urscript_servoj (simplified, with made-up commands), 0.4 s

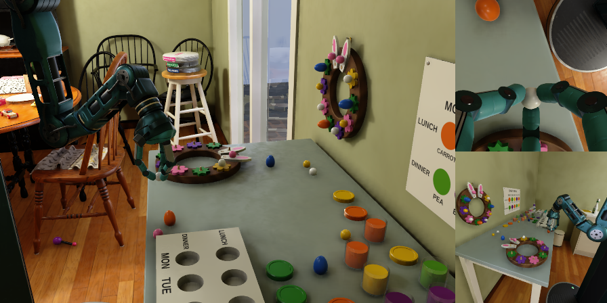R joints 46 -3 133 -17 -93 -160, 272 -243 88, 0 -1 -100, -31 95 -1, 14, tips 0 -15 152, 13 8 152, -13 8 152. Torso joints 735. Base. Camera -44 -1158 521, 45 81 -37, 87 -50 -2
servoj([0.7946, -0.0448, 2.3155, -0.2946, -1.6166, -2.7918])
rq_move(231)
set_thumb([0.000, -0.015, 0.152])
set_index([0.013, 0.008, 0.152])
set_middle([-0.013, 0.008, 0.152])
set_torso([0.735])
set_base([0.000, 0.000, 0.0000])

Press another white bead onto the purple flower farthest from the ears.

servoj([0.3988, -0.0884, 2.4179, -0.4259, -1.7369, -2.6476])
rq_move(220)
set_thumb([0.000, 0.010, 0.136])
set_index([-0.019, -0.011, 0.125])
set_middle([0.020, -0.011, 0.124])
set_base([0.000, 0.000, 0.0005])
